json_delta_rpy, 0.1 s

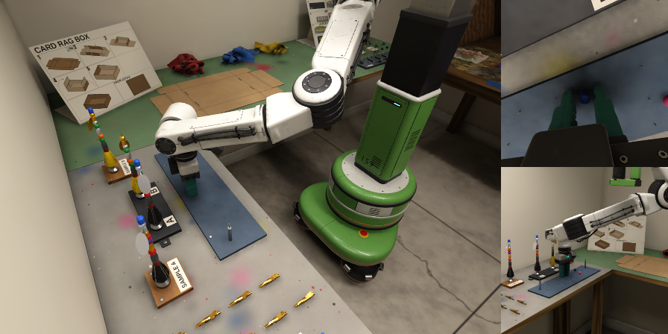R 839 -29 842, 0 0 -100, -22 -98 0, 25. Base. Camera 1029 573 1447, -42 -63 -65, -84 55 0

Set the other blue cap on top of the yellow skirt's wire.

{"arm": {"grip": 0.00}}
